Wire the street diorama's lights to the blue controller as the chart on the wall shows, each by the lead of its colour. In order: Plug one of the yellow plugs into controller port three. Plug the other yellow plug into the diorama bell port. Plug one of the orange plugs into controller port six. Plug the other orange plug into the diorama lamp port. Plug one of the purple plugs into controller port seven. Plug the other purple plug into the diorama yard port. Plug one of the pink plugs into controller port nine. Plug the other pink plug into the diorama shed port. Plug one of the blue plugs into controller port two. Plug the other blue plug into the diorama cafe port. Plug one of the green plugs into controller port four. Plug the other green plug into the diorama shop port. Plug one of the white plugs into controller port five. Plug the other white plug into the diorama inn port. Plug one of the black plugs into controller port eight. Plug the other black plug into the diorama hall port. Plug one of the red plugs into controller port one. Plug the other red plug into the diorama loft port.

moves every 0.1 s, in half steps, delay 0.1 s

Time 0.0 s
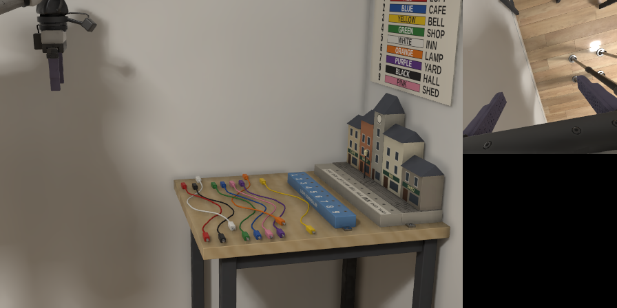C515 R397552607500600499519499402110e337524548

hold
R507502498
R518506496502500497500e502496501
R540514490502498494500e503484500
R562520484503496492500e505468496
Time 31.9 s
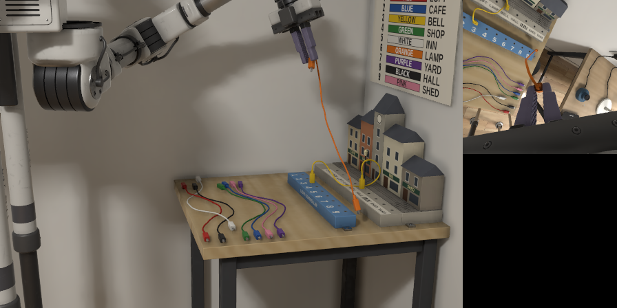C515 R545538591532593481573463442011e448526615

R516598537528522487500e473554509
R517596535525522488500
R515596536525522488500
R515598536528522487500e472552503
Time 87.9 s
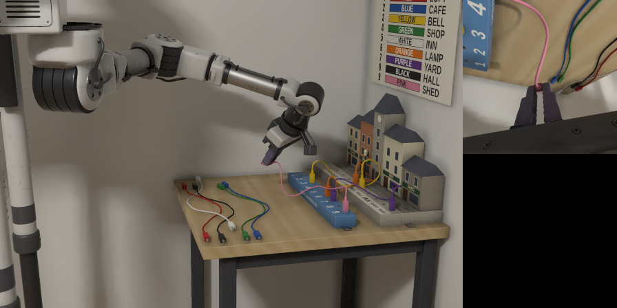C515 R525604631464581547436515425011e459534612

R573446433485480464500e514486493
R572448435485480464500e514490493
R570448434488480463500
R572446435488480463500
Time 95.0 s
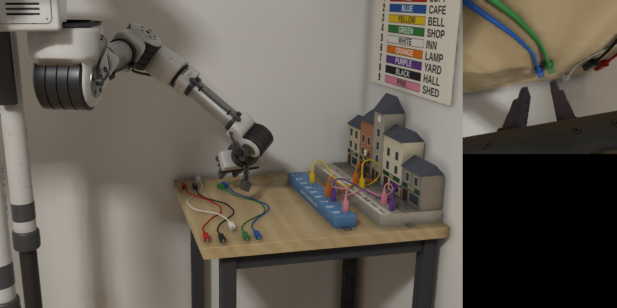C515 R496620653468559574408500460032e444529616

hold
R497508498500500500491
R492518497498498499500
R492522497
R496522499
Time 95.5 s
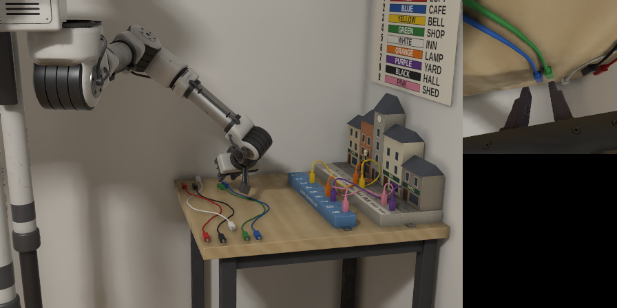C515 R495622652468560573409500459022e444530616

R498522499
R499526497497500501500
R499526497
R499526497496500499477
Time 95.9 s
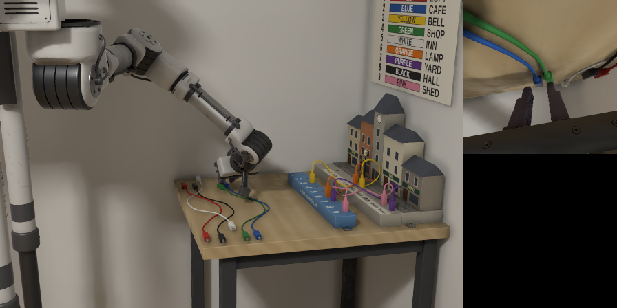C515 R495623652467558574409500459022e445532616

hold
hold
hold
hold
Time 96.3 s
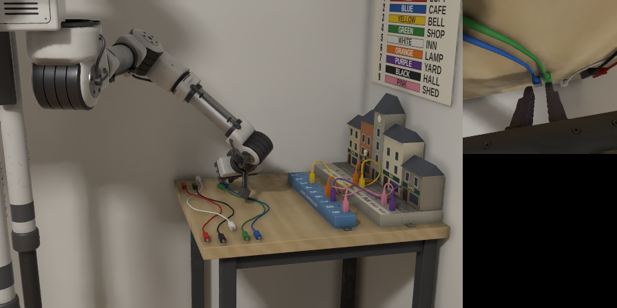C515 R494623652466558574409499459012e446532616

hold
R498526499
hold
hold
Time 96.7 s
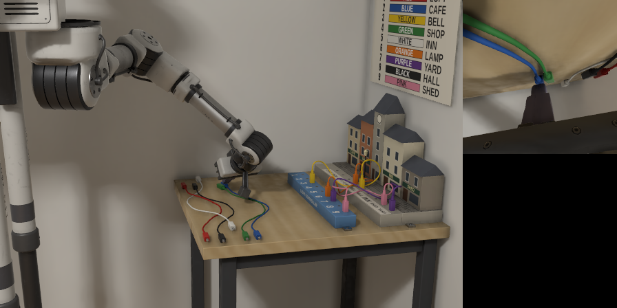C515 R495623652467558575409500459000e446532616

R498506499491500496540
R498488499488500497500e482476502
R499478504e486470500
R501474503497500498500
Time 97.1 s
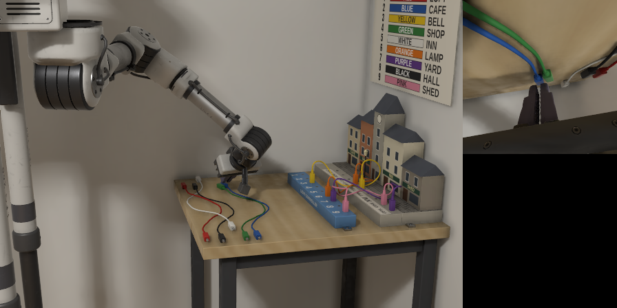C515 R495622652467561572409500459011e444530616

R500486500
hold
R500500500
hold
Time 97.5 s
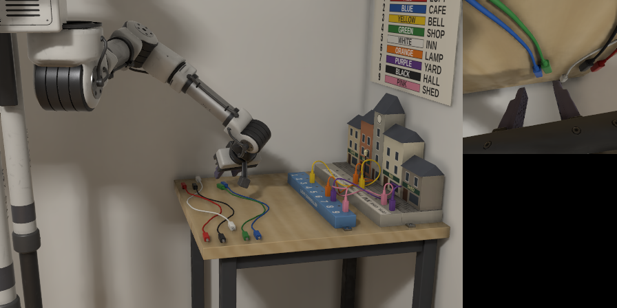C515 R495619652468562571409500459040e442527616

R500500500500500500483
R498504499502502501500
R497510498503502502500
R497520498503502502500
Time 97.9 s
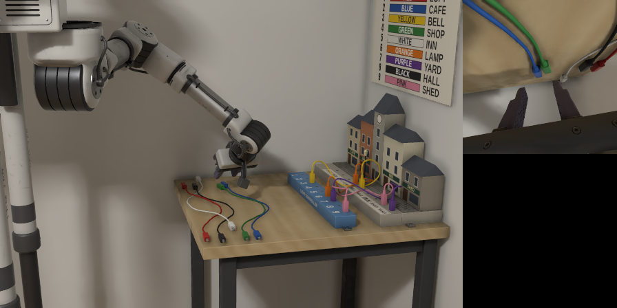C515 R494620652468562572408500460040e442527616

R498526499
R500530500
R500526500
R499526497
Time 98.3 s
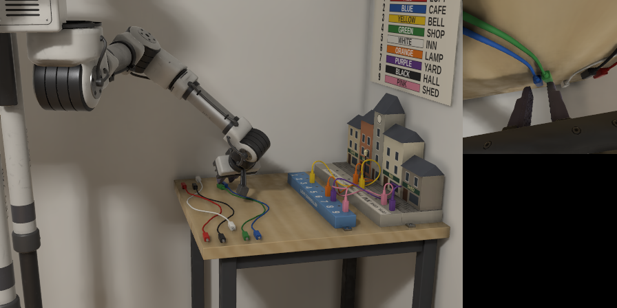C515 R494623652468560574408500460023e444531616

R499526497497500498477
hold
hold
hold
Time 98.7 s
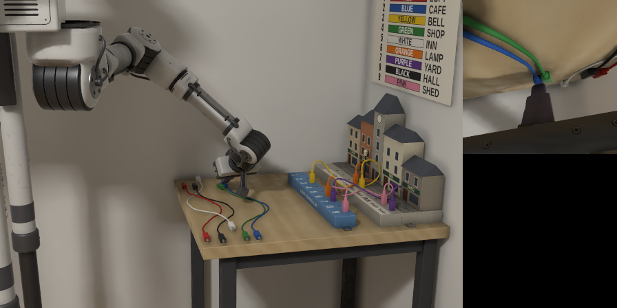C515 R494623652468559574408500460000e445531616

hold
hold
R499514497
R501506498
R504504501
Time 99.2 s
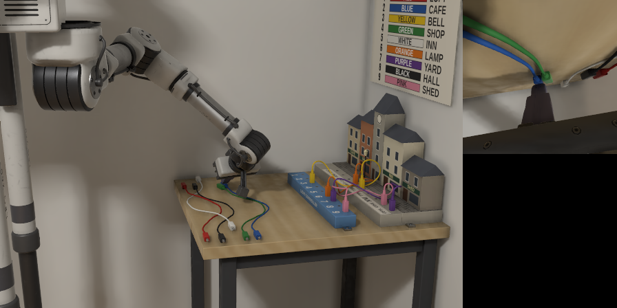C515 R494623652468559574408501460000e444531616

R509504501
R514504504
R517504507
R518504509
